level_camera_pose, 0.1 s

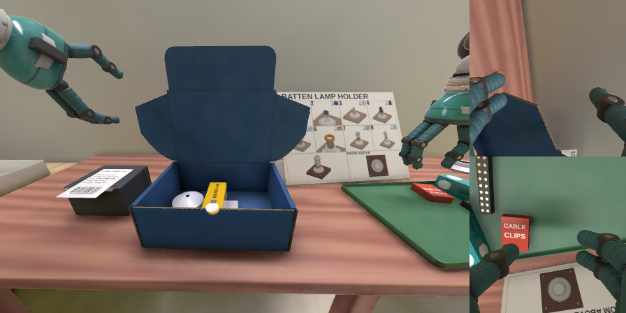R 456 147 333, -1 100 -1, -100 -1 6, 57, tips 0 -38 145, 12 37 146, -12 37 146. L -262 4 356, 18 48 86, 9 -88 47, 84, tips 0 51 146, 12 -50 147, -12 -50 147. Base. Head 2 22. Camera 254, 0 38 93, 100 0 0
R614537333499600499400499506057t500500500i500500500m500500500 L435501339518548586509412547084t500500500i500500500m500500500 B500500500 E500500

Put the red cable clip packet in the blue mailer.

R625541335499600500401499517058
